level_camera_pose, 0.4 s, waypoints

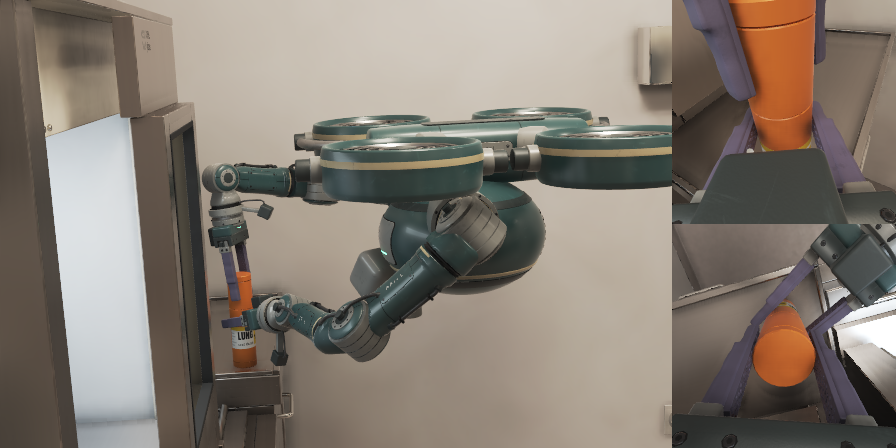R -212 452 1816, 11 99 -4, -32 0 -95, 48. L -221 515 1827, -54 27 80, 83 0 56, 46. Camera 605, -1 18 98, 100 5 0
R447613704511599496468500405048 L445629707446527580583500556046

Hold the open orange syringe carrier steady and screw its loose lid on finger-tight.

R447613704504599489404500471042 L445629707446527580583500556036
